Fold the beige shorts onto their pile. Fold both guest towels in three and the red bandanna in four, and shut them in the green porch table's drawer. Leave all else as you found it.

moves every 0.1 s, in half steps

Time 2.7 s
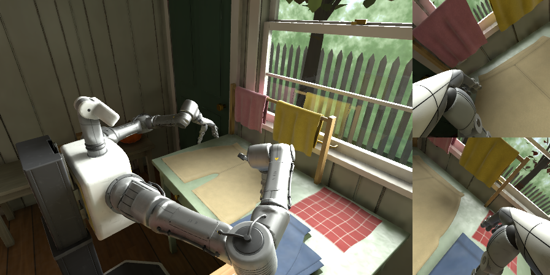C527 R557659447500600500578500563104t509490633i525612635m507613635r489613631e518620347 L498665566500600500422500437103t509510633i525388635m506387635r489387631e403648585

R497498500 L497498500
R497494500 L497494500
R497480500e505488504 L497482500e501484498
R497464500e503470503 L497466500e501468498
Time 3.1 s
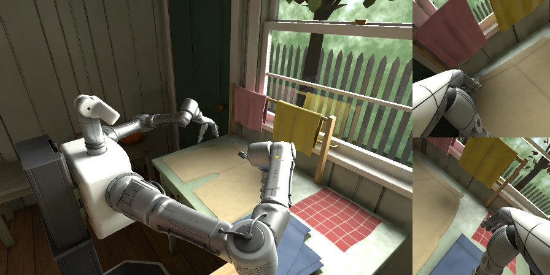C527 R558657447500600500578500563104t509490633i525612635m507613635r489613631e518619347 L498662566500600500422500437103t509510633i525388635m506387635r489387631e403647585

R496452499e503460503 L496452499e503456500
R496448499e503462505 L496448499e504456498
R497446500e505460507 L497446500e504454498
R497450500e505460504 L499450502e503454500
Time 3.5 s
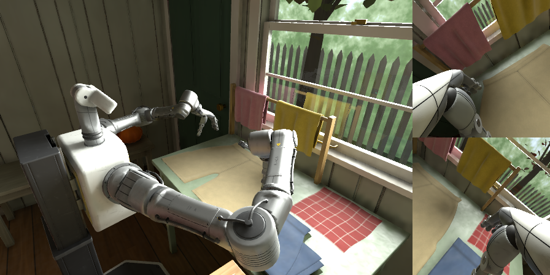C527 R557646447500600500578500563104t509490633i525612635m507613635r489613631e518609347 L498651565500600500422500437103t509510633i525388635m506387635r489387631e403637585

R497456500e505464504 L499458502e501458498
R497456500e505462504 L497456500e501458498
R497454500e505460504 L496454499e501458498
R497458500e503460503 L496460499e500460500
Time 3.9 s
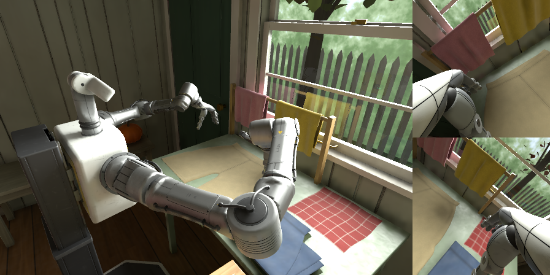C527 R557636447500600500578500563104t509490633i525612635m507613635r489613631e518599347 L498642565500600500422500437103t509510633i525388635m506387635r489387631e403627585

R497474500e503470503 L497474500e498470499
R497488500
hold
hold
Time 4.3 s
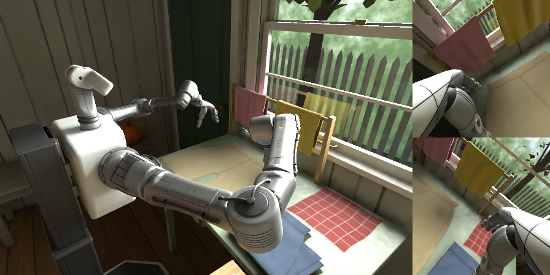C527 R557635447500600500578500563104t509490633i525612635m507613635r489613631e518595347 L498640566500600500422500437103t509510633i525388635m506387635r489387631e403623585

hold
hold
R496496499 L484504510500510500500t500498501i500502501m500502500r500502500
L469512521500520500500t500495501i500503501r500506500
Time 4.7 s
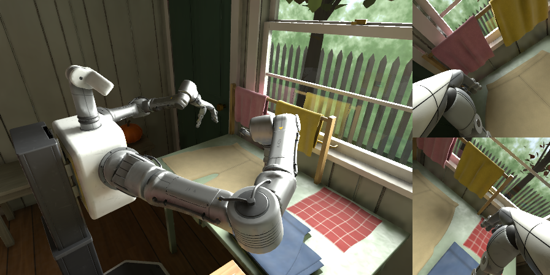C527 R558635447500600500578500563104t509490633i525612635m507613635r489613631e518595347 L497641567499600500419500441103t509508633i525389635m506388635r489388631e401623586

L457520532498522499500t500480504i499511503m500506501
L451524537498522499500t500498500i500501500m500502500r500501500
L444528542500524500500t500500499i500500499m500504500r500502500
L440530544500524500500t500504497i501498498m500504499r500505500
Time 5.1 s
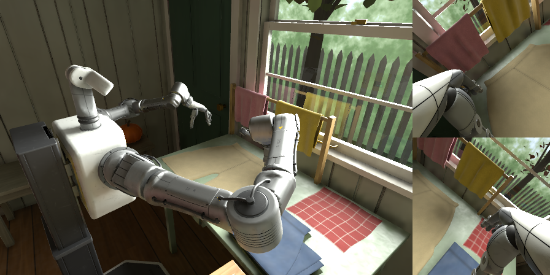C527 R557634447500600500578500563104t509490633i525612635m507613635r489613631e518595346 L486647575500600500410500457090t510502635i524397637m506393635r489393631e385626589

L436534548498522499500t500500499i501502498m500505500
L431536552498522499500t501497500i500502498m500505500r500505500
L428536555500522500500t501495500i500503498m500505500r500505500
L431536555500522500500t501494500i500504499m500505500r500505500
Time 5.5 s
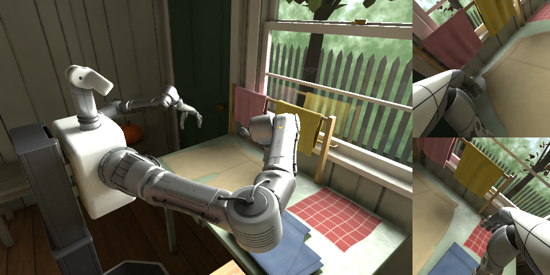C527 R557634447500600500578500563104t509490633i525612635m507613635r489613631e518595346 L474654585500600500404500471083t511499634i525400636m506399635r489399631e364627591

L432536553500522500500m500505500r500505500
L431536552500522500500t501496500i500504500m500505500r500505500
L433534549500522500500t501495500i500505500m500505500r500505500
L439532545500522500500i500505500m500505500r500505500
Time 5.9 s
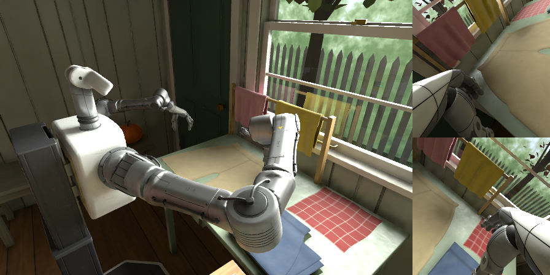C527 R557634447500600500578500563104t509490633i525612635m507613635r489613631e518595346 L458663597500600500401500489069t512492634i525407635m506406635r489407631e346624589

L446528543500522500500t501495500i500505500m500505500r500505500
L451526537500524500500t501495500i500505500m500505500r500505500
L459520531500524500500i500505500m500505500r500505500
L467516524500520500500t501496500i500505500m500505500r500505500
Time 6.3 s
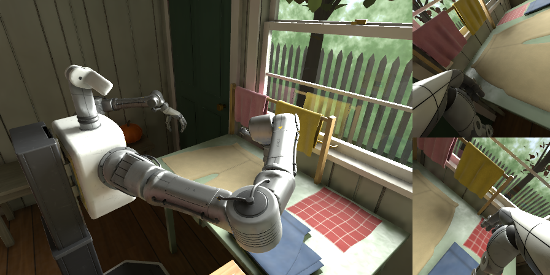C527 R557634447500600500578500563104t509490633i525612635m507613635r489613631e518595347 L448668605501600500400501507058t512487634i525413635m506413635r489413631e338621587

L481508513500512500500t501496500i500504500m500504500
L492500504t500499500i500501500m500501500
Lt500491499i500505499m500503499
Lt500499500i500501500m500501500
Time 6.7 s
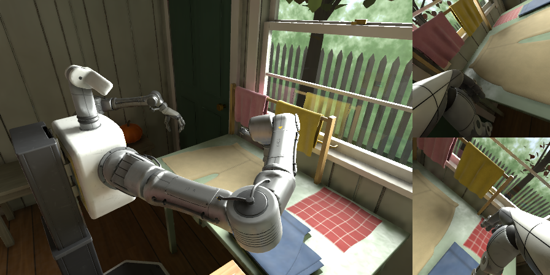C527 R557634447500600500578500563104t509490633i525612635m507613635r489613631e518595347 L446669606501600500401501511050t513483634i525416635m506416635r489415631e337621586

Lt500497500i500502500m500501500
Lt500502501i500499501
Li500499500
L497498497
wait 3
R497500500
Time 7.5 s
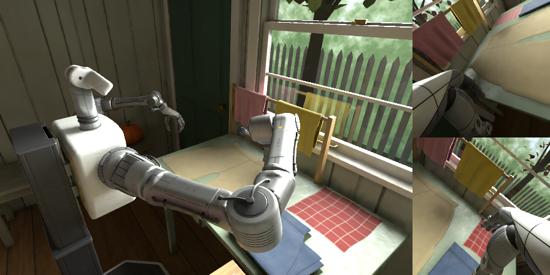C527 R557634447500600500578500563104t509490633i525612635m507613635r489613631e518595347 L446669606501600500401501511049t513482634i525416635m506416635r489415631e337621586

R491502508505500504500
R476504522511502509500
R462508539517502517500e511514512
R447512555522504526500e516516518 Le506496502
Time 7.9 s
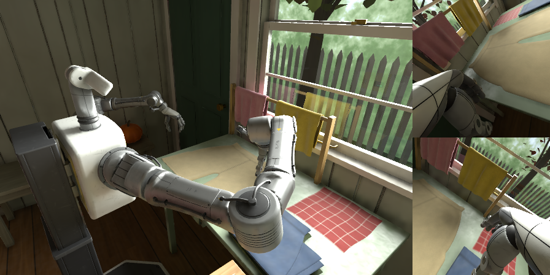C527 R551636454490599509579502562104t509490633i525612635m507613635r489613631e519597348 L446669606501600500401501511049t513482634i525416635m506416635r489415631e337621586

R432512569529506537500e519524521
R415508580534508547500e521526525 L498498499500500500500
R399502587536510556500e522530526
R385492591537514568500e525534536
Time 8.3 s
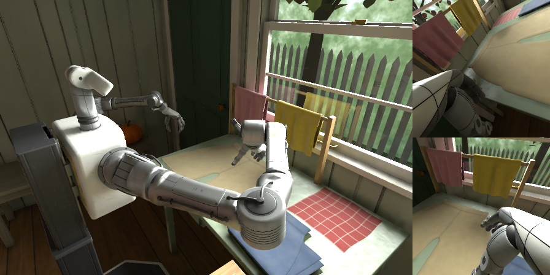C527 R530637472457584534579517558104t509490633i525612635m506613635r489613631e523601353 L446669606500600500401500511049t513482634i525416635m506416635r489415631e337620587

R372480594537516580500e527536543 Le504502501
R368468593532520592500e528536547
R367456587525522604500e527540551
R372446581515524617500e528542560
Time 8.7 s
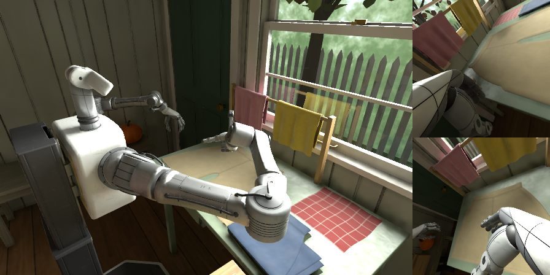C527 R501627493423530556561558554104t509490633i525612635m506613635r489613631e529608363 L446669606501600500401500511049t513482634i525416635m506416635r489415631e337620587

R383442574503524625500e527536564
R395446569489524632500e525540573
R408452567476524639500e522538576
R419470563462524640500e520534579
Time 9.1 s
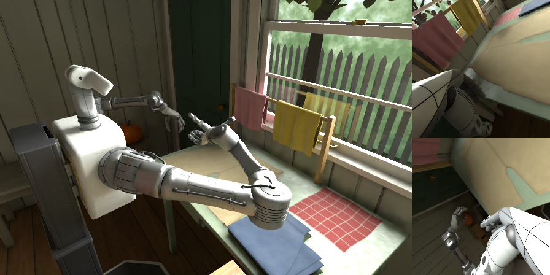C527 R480614509439465571490592537104t509490633i525612635m506613635r489613631e534615378 L446669606501600500401500511049t513482634i525416635m506416635r489415631e337620587

R430490562447522638500
R442504566437522632500
R453508572432522625500
R456516575428522617500
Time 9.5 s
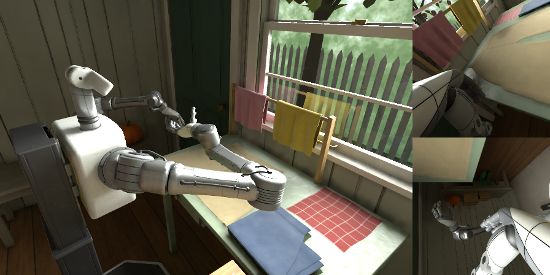C527 R470615526490470595416554508104t509490633i525612635m506613635r489613631e537619398 L446669606501600500401500511049t513482634i525416635m506416635r489415631e337620587

R452530570425522609500
R444546558421522601500e495482606
R436558546419524591500e493478599
R432568535418526583500e486470601
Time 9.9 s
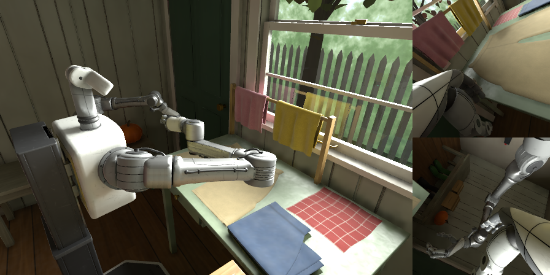C527 R459628538508530595401489512104t509490633i525612635m506613635r489613631e537616421 L446669606501600500401500511049t513482634i525416635m506416635r489415631e337620587

R431576520420530574500e484470591
R434578507423532564500e478470586
R437576497427534553500e475464583
R443576487430536543500e473466579
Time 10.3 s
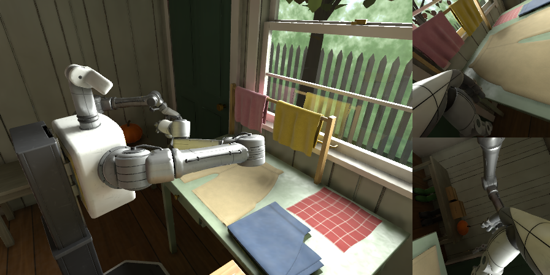C527 R445648539503578562420464549104t509490633i525612635m506613635r489613631e532610439 L446670606501600500401501511049t513482634i525416635m506416635r489415631e337619587

R451572480436536536500e474468569
R460562477444534526500e473468558 Le504500501
R469554474452534520500e473472551 Le504498501
R475548474460530514500e477478543
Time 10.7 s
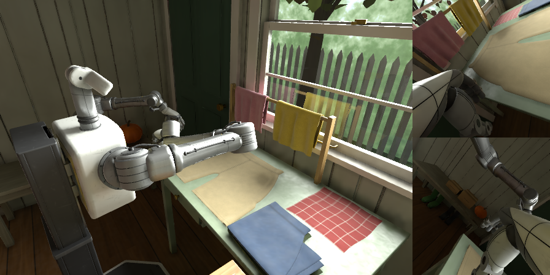C527 R436662533497597526444477579104t509490633i525612635m506613635r489613631e527605452 L446669606501600500401501511049t513482634i525416635m506416635r489415631e337620587

R481540476467526509500e479478537
R488532480475522505500e484482528
R493522484482516503500e485484521
R495512488489510501500
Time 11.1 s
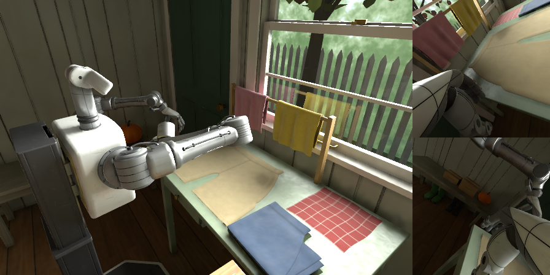C527 R434669529496599509457490590104t509490633i525612635m506613635r489613631e523601458 L446669606501600500401501511049t513482634i525416635m506416635r489415631e337619587

R498504493
R498502496498502499500
hold
R500498497
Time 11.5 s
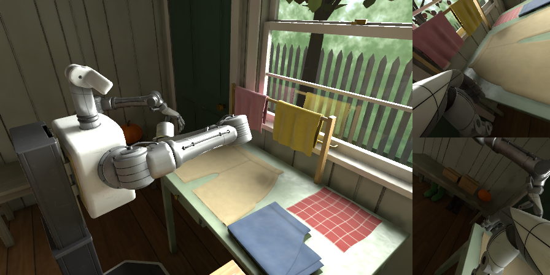C527 R434669528497600508458492590104t509490633i525612635m506613635r489613631e522601460 L446669606501600500401501511049t513482634i525416635m506416635r489415631e337619587

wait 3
R498496496
R499496494
hold
hold
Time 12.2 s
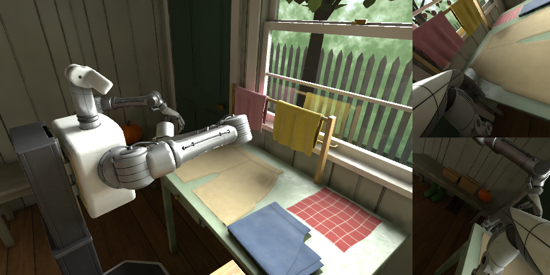C527 R434669528497600508458492590104t509490633i525612635m506613635r489613631e522601459 L446669606501600500401501511049t513482634i525416635m506416635r489415631e337619587

hold
B503501496
B511505484
R501500498 B522509468
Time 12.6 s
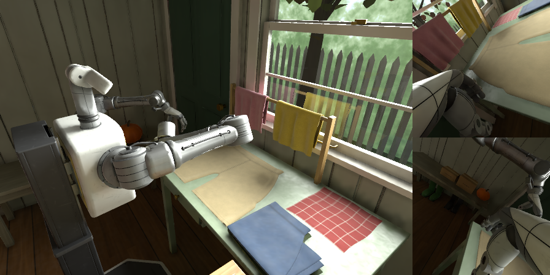C527 R437669529497600508461491592104t509490633i525612635m506613635r489613631e524601458 L452669607501600500401501514049t513482634i525416635m506417635r489415631e341619589

B533513452
B541515441
B546517434
B547517434
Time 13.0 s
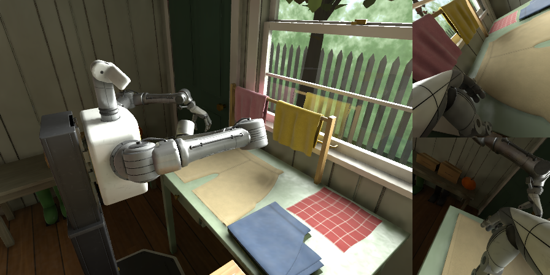C527 R465670535498600508478492597104t509490633i525612635m506613635r489613631e535601450 L493670609500600500405501531049t513482634i525416635m506417635r489415631e377620610

B544516437
B538514444
B529511457
B519507473
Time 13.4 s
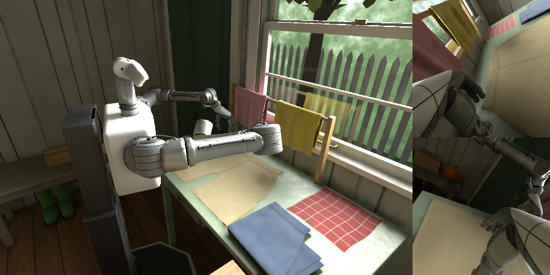C527 R486669536499600508492492599104t509490633i525612635m506613635r489613631e545601441 L524670605500600500410500544049t513482634i525416635m506417635r489415631e414619625

hold
hold
hold
hold
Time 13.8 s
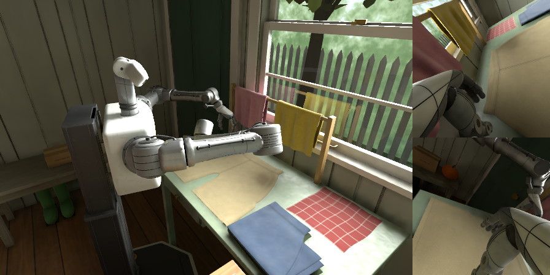C527 R487669536500600509493491599104t509490633i525612635m506613635r489613631e546601440 L527669604501600500411501546049t513482634i525416635m506417635r489415631e418619626

hold
hold
hold
hold
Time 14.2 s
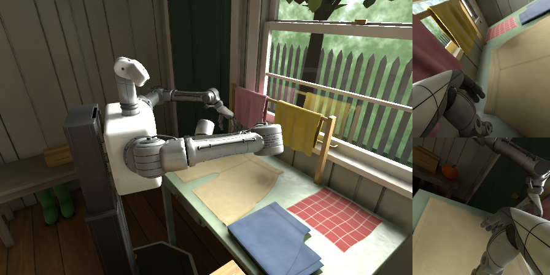C527 R488669536500600508493492599104t509490633i525612635m506613635r489613631e546601440 L528669604501600500411501546049t513482634i525416635m506417635r489415631e419619626

R481502507498492499500t500502501i500498501m500498500r500498500 L501502496500506500500
R462508520498484499500t500505501i500497501r500495500 L508508494498510499500
R449512533497482500500t500519504i500489503m500493501r500494500 L512510495498512499500
R438512537497482500500t500502500i500500499m500498500r500499500 L514512493500514497500
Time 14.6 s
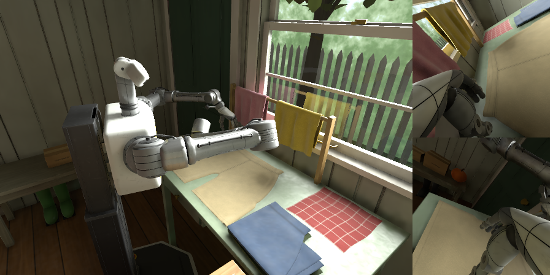C527 R479671541499600506483494598089t510501636i525605637m506608636r489608631e544600448 L530671604501600499415502553049t513482634i525416635m506417635r489415631e421621625

R429514542498482499500t500500499i500501499m500496500r500497500 L513514490500514497500
R423516542498482499500i500502498m500496499r500495500 L515516489498512499500
R418518546498482499500t500500499i500498498e459502586 L516516490500512500500
R415518549498482499500t500502499i500497498m500495500r500495500 L519516490500512497500
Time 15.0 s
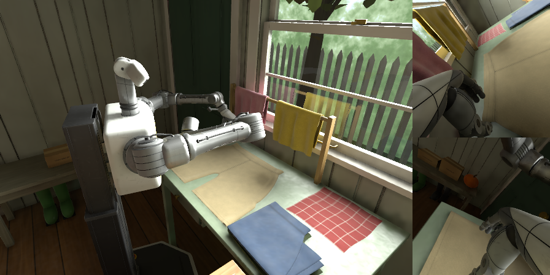C527 R463676551500600504469496595089t510498634i524602637m506604635r489603631e536601466 L534675602502600498420503561049t513482634i525416635m506417635r489415631e426625624

R418518549498482499500t501503500m500494500r500495500 L518518491500512497500
R419520547497482500500t501504500i500496499r500495500 L516520490498512499500
R424520544497482500500t501505500i500496500m500495500r500495500 L515520492498512499500
R437518538500484500500t501505500i500495500m500495500r500496500 L513518490501512498500
